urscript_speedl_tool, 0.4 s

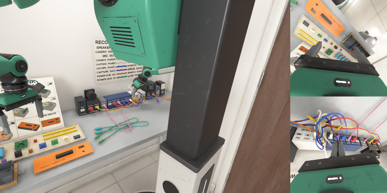R -63 429 1073, -44 87 23, -47 0 -89, 2. L -423 336 508, 0 100 0, -36 0 -93, 110. Base. Camera 548, 2 39 92, 100 -5 0

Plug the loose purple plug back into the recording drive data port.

speedl(in_tool([-0.001, 0.008, 0.001, -0.06, 0.00, -0.09]), a=5) # right
rq_move(254) # right
speedl(in_tool([0.000, -0.001, 0.000, 0.00, 0.00, 0.00]), a=5) # left
rq_move(0) # left
set_base([0.000, 0.000, 0.000])
